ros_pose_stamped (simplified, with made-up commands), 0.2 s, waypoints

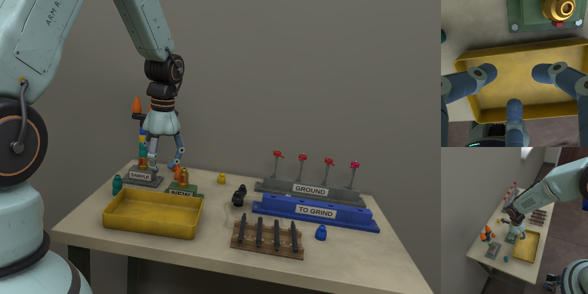R 410 -132 126, 1 0 -100, -59 -81 -1, 40, tips 0 -28 147, 24 14 146, -24 14 146. Base. Camera -429 -356 469, 95 8 -31, 11 -99 10
pose: {position: {x: 0.4099, y: -0.1323, z: 0.1259}, orientation: {x: -0.951, y: 0.309, z: -0.007, w: 0.002}}
gripper: {position: 0.0396}
thumb: {thumb_x: 0.0000, thumb_y: -0.0280, thumb_z: 0.1468}
index: {index_x: 0.0239, index_y: 0.0142, index_z: 0.1465}
middle: {middle_x: -0.0239, middle_y: 0.0137, middle_z: 0.1465}
base: {forward: 0.0000, left: 0.0000, turn_left: 0.000}

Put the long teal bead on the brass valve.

pose: {position: {x: 0.4028, y: -0.1193, z: 0.1249}, orientation: {x: -0.973, y: 0.229, z: -0.007, w: 0.003}}
gripper: {position: 0.0397}
thumb: {thumb_x: 0.0000, thumb_y: -0.0280, thumb_z: 0.1469}
index: {index_x: 0.0237, index_y: 0.0142, index_z: 0.1465}
middle: {middle_x: -0.0241, middle_y: 0.0137, middle_z: 0.1464}
